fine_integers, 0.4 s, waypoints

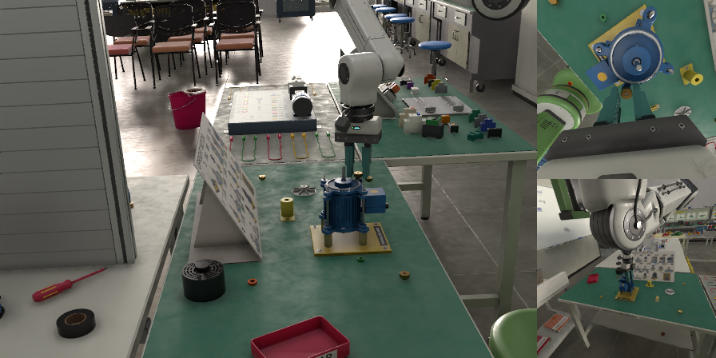R 661 106 888, 0 1 -100, 94 -34 0, 25. Base. Camera 866 1382 1369, 0 -93 -36, -100 2 -5
66106,10583,88823,-25673,-18040,-56,2466,0,0,0

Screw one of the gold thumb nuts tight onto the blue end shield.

66040,10601,88821,-25681,-18040,-60,1166,0,-2,0
